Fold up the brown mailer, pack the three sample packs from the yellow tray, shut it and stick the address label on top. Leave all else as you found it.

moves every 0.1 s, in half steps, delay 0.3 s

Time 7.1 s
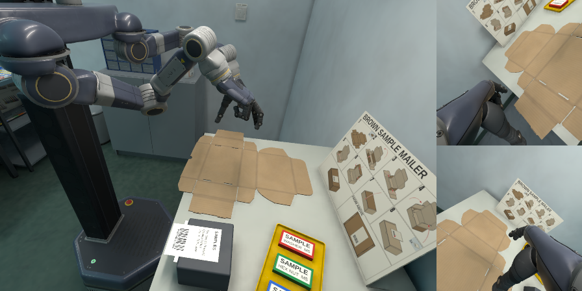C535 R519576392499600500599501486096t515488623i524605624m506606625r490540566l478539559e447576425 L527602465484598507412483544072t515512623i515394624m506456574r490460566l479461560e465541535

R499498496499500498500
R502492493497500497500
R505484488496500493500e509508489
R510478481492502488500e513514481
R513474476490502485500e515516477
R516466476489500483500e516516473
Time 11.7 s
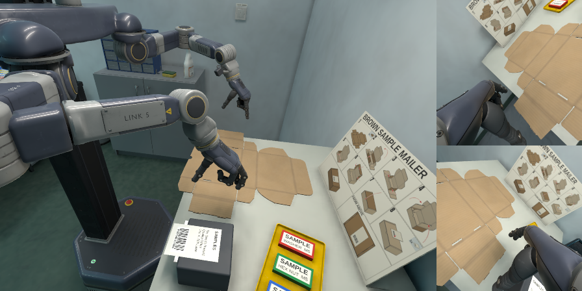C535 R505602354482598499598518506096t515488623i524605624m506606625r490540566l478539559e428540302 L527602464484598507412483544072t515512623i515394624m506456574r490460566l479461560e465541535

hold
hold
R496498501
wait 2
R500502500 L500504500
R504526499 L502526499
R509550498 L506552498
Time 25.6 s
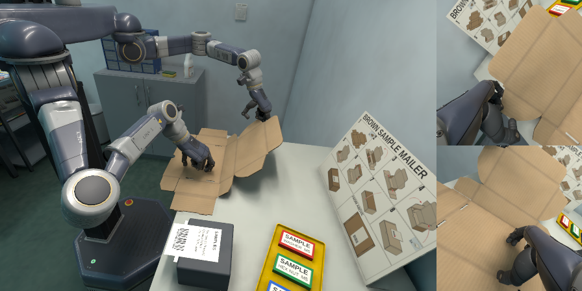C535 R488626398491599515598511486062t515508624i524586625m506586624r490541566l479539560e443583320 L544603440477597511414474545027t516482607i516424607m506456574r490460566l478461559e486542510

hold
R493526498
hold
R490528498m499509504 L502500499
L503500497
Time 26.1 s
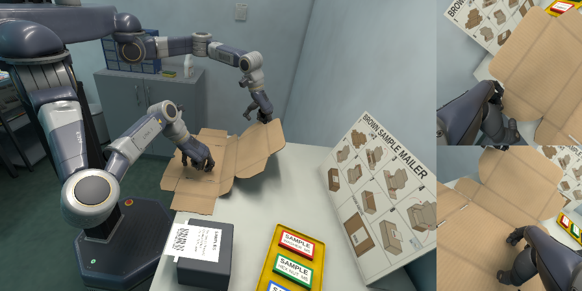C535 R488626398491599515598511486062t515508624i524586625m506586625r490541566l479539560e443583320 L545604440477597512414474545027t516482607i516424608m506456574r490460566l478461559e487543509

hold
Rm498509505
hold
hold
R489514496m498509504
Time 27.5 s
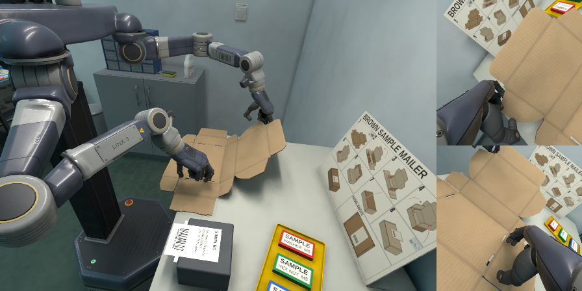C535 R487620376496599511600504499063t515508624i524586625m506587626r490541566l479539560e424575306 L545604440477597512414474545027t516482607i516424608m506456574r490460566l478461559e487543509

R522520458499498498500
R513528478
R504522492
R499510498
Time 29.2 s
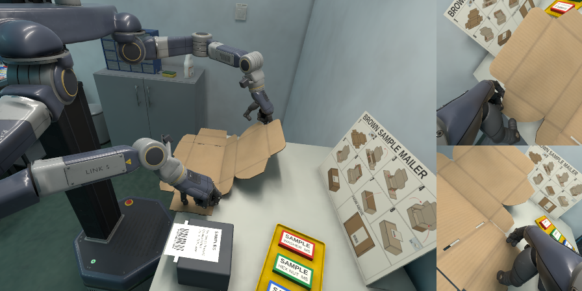C535 R493627358501600508600499506063t515507624i524586625m506585624r490541566l479539560e406570301 L545604440478597512414474545027t516482607i516424608m506456574r490460566l478461559e487543508

Rm502503503
hold
Rt501503501m502504503
R493538501t501504501m502505503 L482484500499500496500
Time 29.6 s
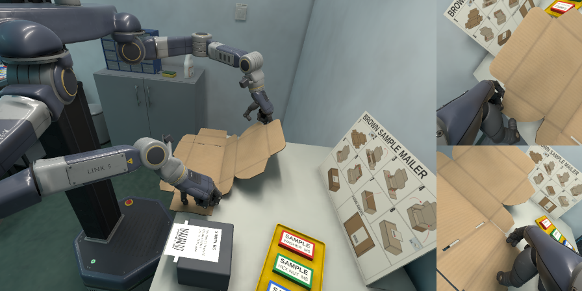C535 R493627358500600508600499506063t514506624i524586625m506584624r490541566l479539560e407570301 L545604440478597512414474545027t516482607i516424608m506456574r490460566l478461559e487544508

R493540501 L454462505495502491500e475470545
Rt501505501m502506504 L434450509494504490500
Rm502507504 L425452511496506493500
Rt501505501m502507504 L424460512497508497500
R493542501t501506501m502508503 L424468512499512498500e462478545
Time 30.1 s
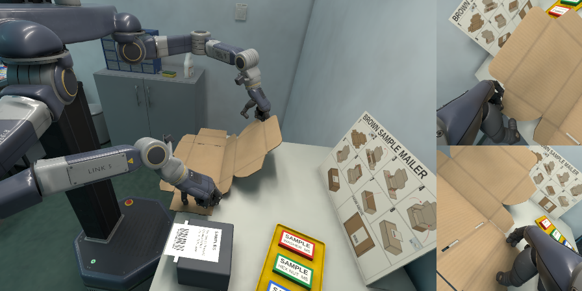C535 R494627358500600508600499506063t515506624i524586625m506583624r490541566l479539560e407570301 L540600441481598511414478546027t516482607i516423608m506456574r490460566l478461559e484541513

L422478513500514500500i500501500e464482538
Rm502509503 L422486513500514503500e463488540
L431494511500516503500
L444502511497522503500i500502499
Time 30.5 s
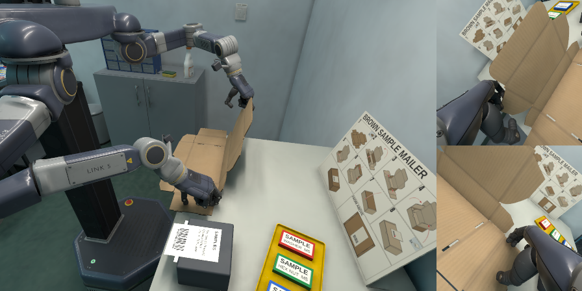C535 R493627358501600507600499506063t515507625i524586625m506583625r490541566l479539560e407571301 L524591443487599509416484552028t516482607i516423608m506456574r490460566l478461559e476535524

Rt502506500m502509503 L461508510494528502500
L475512508494534502500
Rm502510503 L484516506494536502500
L487516506494536502500i500502500e480534520
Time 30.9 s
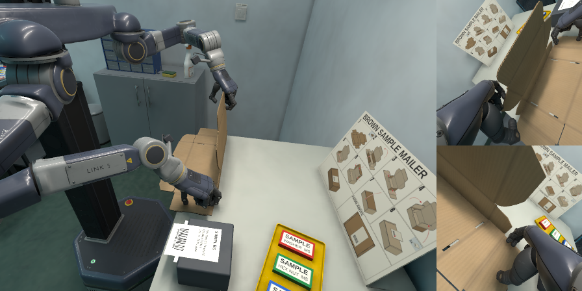C535 R493627358501600507600499506062t515507625i524586625m506584625r490541566l479539560e407571301 L508589447488599510424484562028t516482607i516423608m506456574r490460566l478461559e468535532

L490516506493534504500e485534516
L491518505493534504500e490536506
Rm502510503 L495520504495536504500e495536504
L498518501497536505500i500500501e506532492
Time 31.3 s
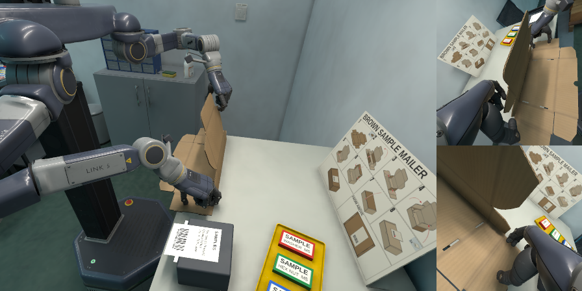C535 R493627358501600507600498506062t515508624i524586625m506585625r490541566l479539560e407571301 L503592449489599508443487581027t516482607i516424607m506456574r490460566l478461559e463543537

L502518499496536508500e511526491
L502520499496536508500
Rm502511504 L503522497498536507500i500499500
L505520496498536507500
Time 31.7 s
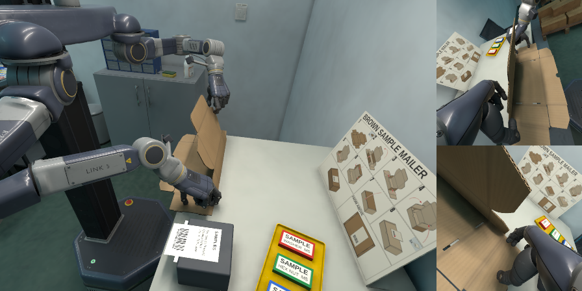C535 R493627358501600507600498506062t515508624i524586625m506585625r490541566l479539560e407571301 L501595450488599506466490594027t516482607i516425607m506456574r490460566l478461559e462551537

L504526489502532509500
R496544501t502506501 L502532475505528509500
Rm501512503 L500538460508522509500i500499500
L501544449511516509500i499498500e548502446
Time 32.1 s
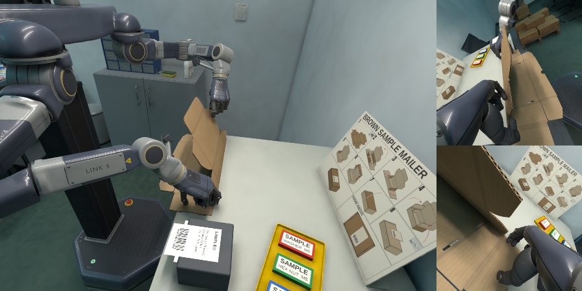C535 R493627358502600507600498506062t515508624i524586625m506585625r490541566l479539560e407571301 L500599450485599508494491599027t516482607i516425607m506456574r490460566l478461559e466556534

L506544442511510507500e547500441
Rm502512502 L509542440510504502500e543502440
L512540440512500498500
R497544500 L512536443512500495500i499499501
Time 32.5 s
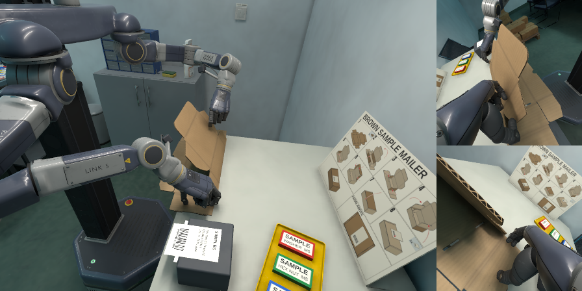C535 R493627358502600507600498506062t515508625i524586625m506585626r490541566l479539560e406571301 L500607443480597516512487598027t516482607i516424607m506456574r490460566l478461559e476558524

Rm502512502 L512532446512498492500
L511528448512498490500
R497542500 L506526458514498486500
Rt503505500 L497528471515496484500e517478465
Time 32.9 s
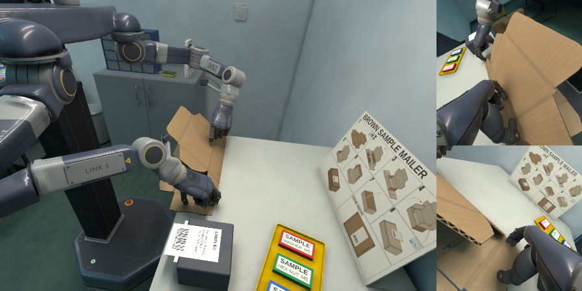C535 R493627358501600507600498506062t515509625i524586625m506585625r490541566l479539560e407571301 L502615431480595524514478597027t516482607i516424607m506456574r490460566l478461559e484559511

L489530483514498486500i499496502
Rm501512502 L485532494511500488500i498493504
L483538501511500491500i498489505
L483544504512500495500i497486506
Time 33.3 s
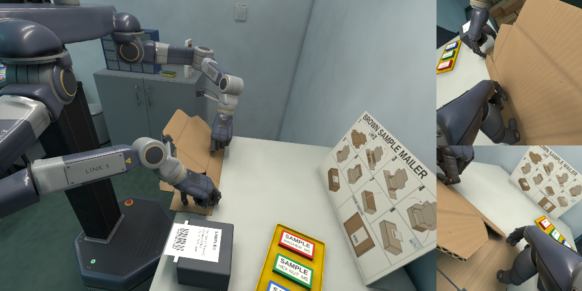C535 R493627358501600507600498506062t515509625i524586625m507585625r490541566l479539560e407571301 L503620422488594533509468594025t516482607i517429605m506456574r490460566l478461559e489556501

Rt503504500 L481546506513502500500i497483506
Rt503503500 L482544507514504501500i496480507
Rm501511503 Li496477507
Rt503503501 Li496475508
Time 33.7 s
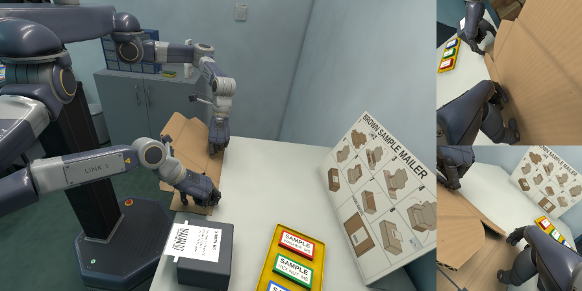C535 R493627358501600507600498506062t515509624i524586625m506586625r490541566l479539560e406571301 L502621421496594535503465594022t516482607i518434603m506456574r490460566l478461559e490554500

Li495473508
Rt503503501 Li495472507
Li495470507
Rt503502501 Li495470506
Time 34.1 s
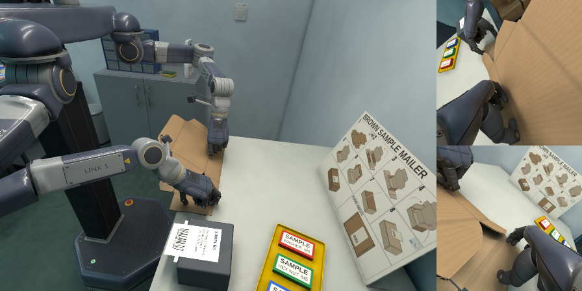C535 R493627358502600507600498506062t515509624i524586625m506586625r490541566l479539560e406571302 L502622421496594535502465594022t516482607i518434604m506456574r490460566l478461559e489555501

Rm501511503 Li495469506
Li495468505
Rt504501501 L491538502i495467505
Rm502510502 Li495467504
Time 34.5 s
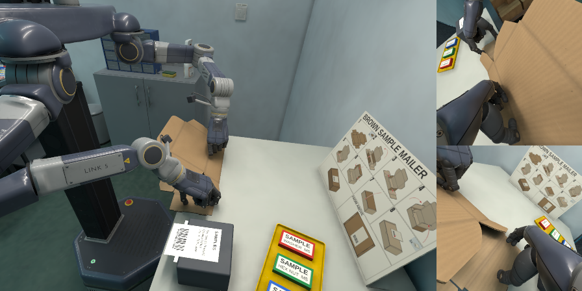C535 R493627358502600507600498506062t515509624i524586625m506586625r490541566l479539560e406571301 L501622421496593535503465594023t516482607i518432604m506456574r490460566l478461559e489555501

R500542500 Li495467504
hold
Rt504500501
hold
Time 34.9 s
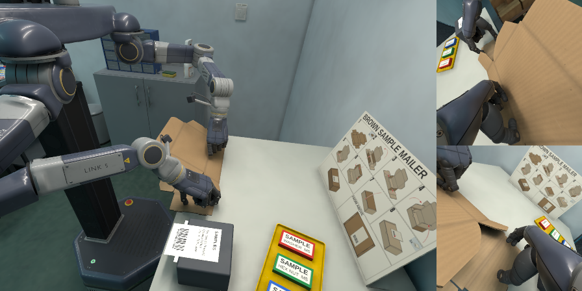C535 R493627358502600507600498506061t514509624i524586625m506586626r490541566l479539560e406571301 L501622422496593536503464593024t516482607i517430604m506456574r490460566l478461559e489555501

hold
hold
Rt505499500
hold
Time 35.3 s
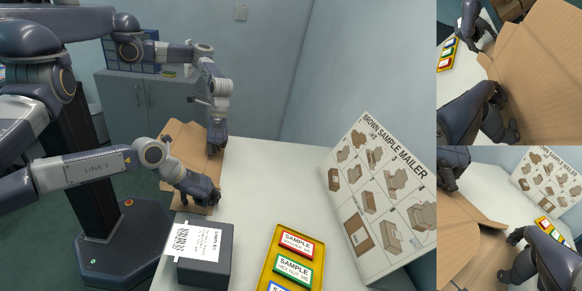C535 R493627358501600507600498506061t514509625i524586625m506586625r490541566l479539560e407571301 L501622422496593536503464593024t516482607i517429604m506456574r490460566l478461559e489555501

hold
Rm502510502
R498544501t505499501
hold
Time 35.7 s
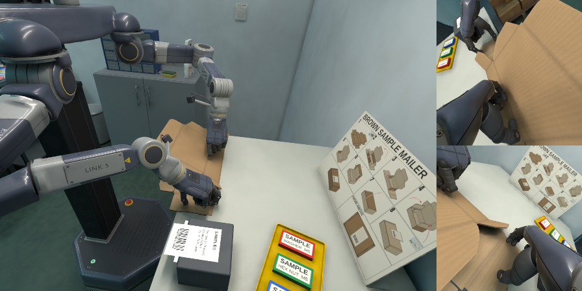C535 R493627358502600507600498506062t515509624i524586625m506586625r490541566l479539560e407571301 L501623422496593536503464593025t516482607i517429604m506456574r490460566l478461559e489555501

Li496469504
Rt505498501
L496532495
L496536495
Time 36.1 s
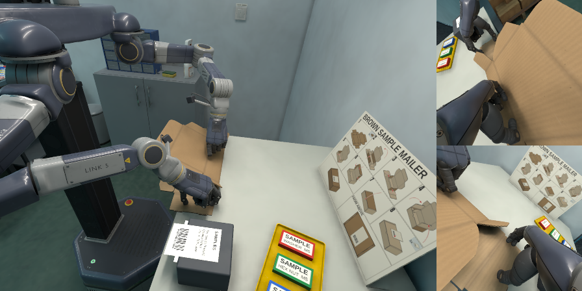C535 R493627358501600507600498506062t515509624i524586625m506586625r490541566l479539560e407571301 L501623422496593536504464593025t516482607i517429604m506456574r490460566l478461559e489555501

L495538494
Rm502509502 L493540495
Rt506497500 L495540497
hold
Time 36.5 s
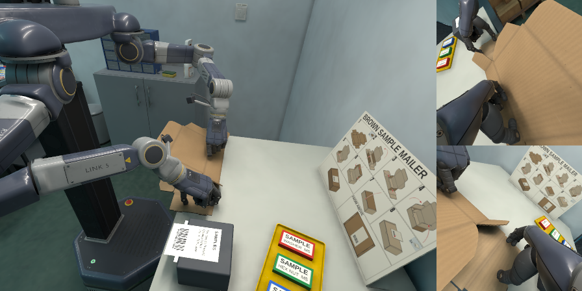C535 R493627358501600507600498506062t515509625i524586625m506586625r490541566l479539560e407571301 L500623422496593536504464593025t516482607i517429604m506456574r490460566l478461559e489555501

hold
hold
hold
hold
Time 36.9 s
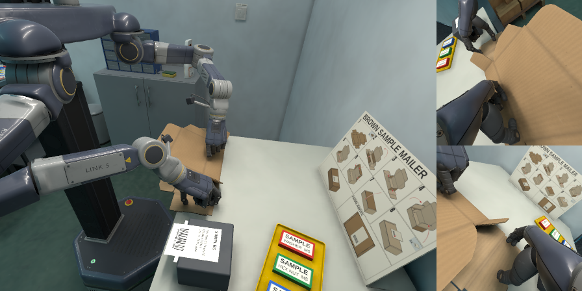C535 R493627358501600507600498506062t515509624i524586625m506586625r490541566l479539560e407571301 L500624422496593536504464593025t516482607i517429604m506456574r490460566l478461559e489556501

Rm502510503
hold
Rt506497501
hold
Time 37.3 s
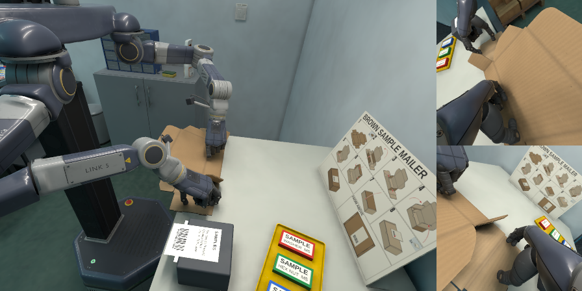C535 R493627358501600507600498506062t515508624i524586625m506586625r490541566l479539560e407571301 L500624422496593536504464593025t516482607i517429604m506456574r490460566l478461559e489556501

hold
R497544500
Li497474505
Li497475505
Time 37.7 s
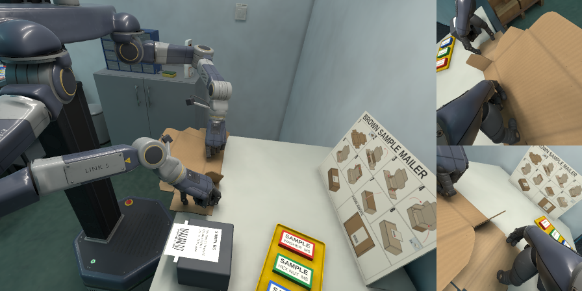C535 R493627358502600507600498506062t515508624i524586625m506585625r490541566l479539560e407571301 L500625422496593537504464593027t516482607i517424604m506456574r490460566l478461559e489556501

Li497476505
Rm501511502 Li497477505
Rt506497500
Li497478506
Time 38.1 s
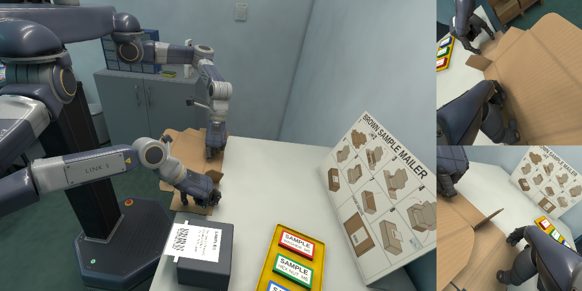C535 R493627358501600507600498506062t515508624i524586625m507585625r490541566l479539560e407571301 L500625422496593537504463593027t516482607i517424604m506456574r490460566l478461559e489556501

hold
Rm501512503 Li497479506
hold
Li497479506
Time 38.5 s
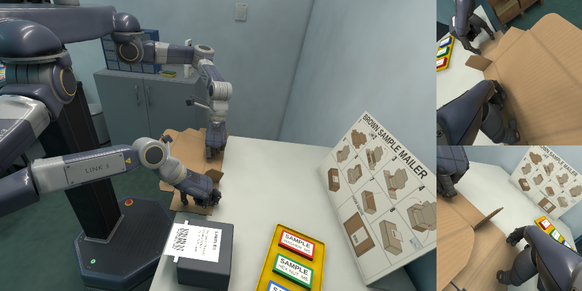C535 R493627358501600507600498507062t515508624i524586625m507585625r490541566l479539560e407571301 L500625422496593537504463593027t516482607i517424604m506456574r490460566l478461559e489556500

L500520500507500505500i497479506
L511504504499500517500i497480506
L522486507492502525500
L526474512491502523500e496504508
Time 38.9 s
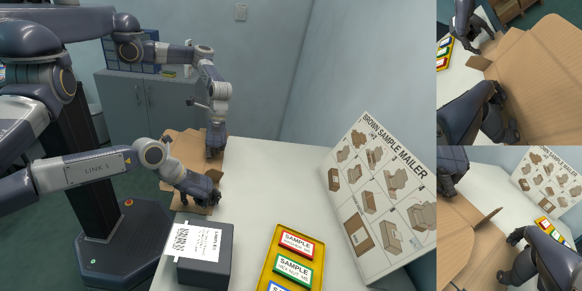C535 R493627358502600507600498507062t515508624i524586625m507585625r490541566l479539560e407571301 L500625422496593537504463593027t516482607i517425605m506456574r490460566l478461559e489556500

Rm501513503 L528466518493500516500i500495501
L530462527496498508500i501503500
Rt505499501m500514502 L531466534i501508499
L534472537501500502500i501510499
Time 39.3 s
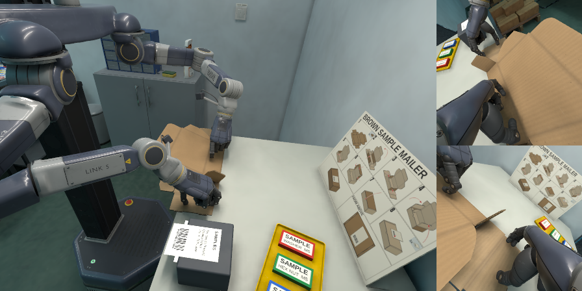C535 R493627358502600507600498507063t515507624i524586625m507584625r490541566l479539560e406571301 L503621423483594531510470595035t516482607i514408611m506456574r490460566l478461559e488558502

Rm500515502 L540478537i501510498
Rt505499501 L544482539i501509498e498484510
L546486542500500500500i501506498e498486510
Rt504499501 L550488550497500500500e493492516
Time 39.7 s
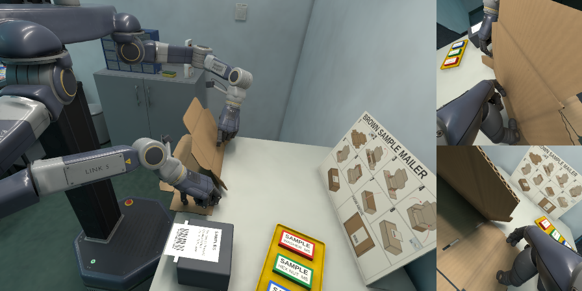C535 R493627358501600507600498507062t515508624i524586625m506585625r490541566l479539560e406571301 L509613430480594529510473596032t516483607i515414610m506456574r490460566l478461559e487556506

L552490555496502498500e491496518
L553492560496502495500i500501500e491496518
Rm500515503 L548496554e492500512
L529500531499500498500e498502504
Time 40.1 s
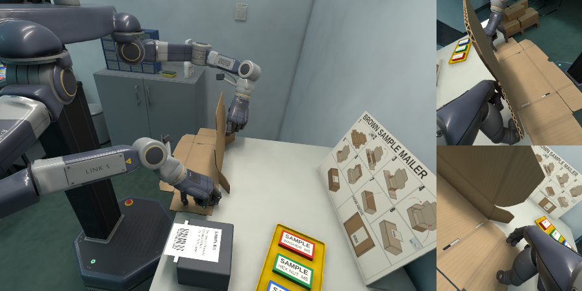C535 R493627358501600507600498507062t515508624i524586625m506585625r490541566l479539560e407570301 L518609440480594528510474596028t516483607i516423608m506456574r490460566l478461559e486553509

Le500496503
Rt504499501
Rm501516503
R496538498m501516502 L502500509499500496500
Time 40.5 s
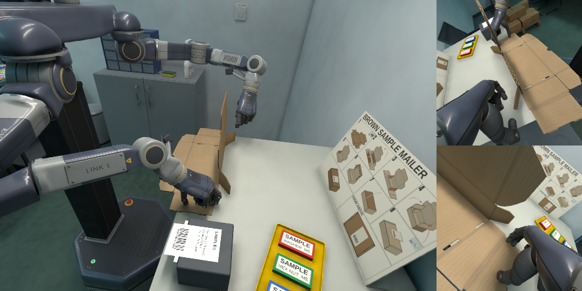C535 R493627358501600507600498507062t515508625i524586625m506585625r490541566l479539560e407570302 L527608451482595525510476597027t516483607i516424608m506456574r490460566l478461559e485553511

R494518500t504499500 L500498550496500483500
R492498496503498503500 L493498582492500472500
R487484490501492502500t501499500m501515502 L470496583494496471500
R477476483500486500500t498500500m501506501 L442496565495492475500e410502592
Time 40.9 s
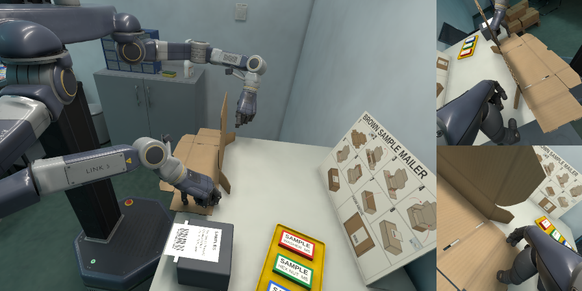C535 R493627358501600507600499507062t515508625i524586625m506585625r490541566l479539560e407570301 L527608452484595525510476597027t516482607i516424608m506456574r490460566l478461559e484552513

R465476472497478500500t497501499m500490499 L413496542498490479500
R460482466496472498500m499486498e456426488 L409498525500490484500
R461486460495470497500m499488498e456426495 L447500508499494493500
R462488459493470498500e456442501 L484502500
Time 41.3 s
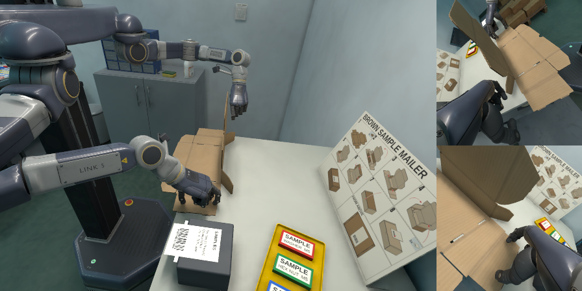C535 R491624356499600507599500512071t517507625i524586625m507601627r490541566l479539560e403565300 L523607468503598521502479598027t516482607i516424608m506456574r490460566l478461559e467554533

R464488460494470500500e453452503
R467488468496472498500e458470507
R480492483e477486504
R492498496
